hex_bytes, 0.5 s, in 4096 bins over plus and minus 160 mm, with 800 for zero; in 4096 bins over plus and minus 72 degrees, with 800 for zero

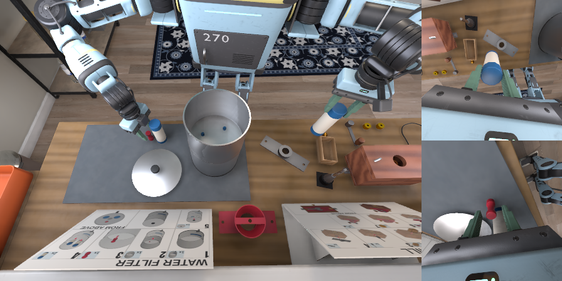R -257 691 385, 19 98 -9, 39 1 92, 44. L 365 453 326, 0 100 0, -94 0 35, 42. Base. Camera 750, 0 89 45, 100 0 0

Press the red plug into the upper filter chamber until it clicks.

7FE7FF8047FF809801FFF800800800800800800B4A800800800
